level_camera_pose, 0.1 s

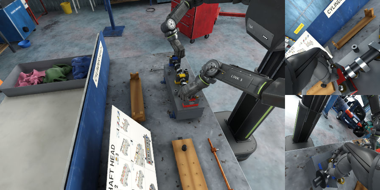R 184 593 869, 0 100 -1, 60 0 -80, 5, tips 14 27 91, 15 51 92, 5 36 62, -8 34 56, -18 33 50. L 165 593 510, 1 100 0, 100 -2 8, 5, tips 15 -26 91, 15 -52 92, 5 -36 62, -8 -34 56, -18 -32 50. Base. Camera 773, -6 73 68, 100 9 0
R546648467500600499560500420005t500500500i500500500m500500500r500500500l500500500 L541648378501600500600498508005t500500500i500500500m500500500r500500500l500500500 B500500500

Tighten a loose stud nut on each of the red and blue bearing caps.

R546648467500600499570499429000t502513492i503486491m500500498r500500498l500500498 L541648377499600500598500521003t500497499i500502499
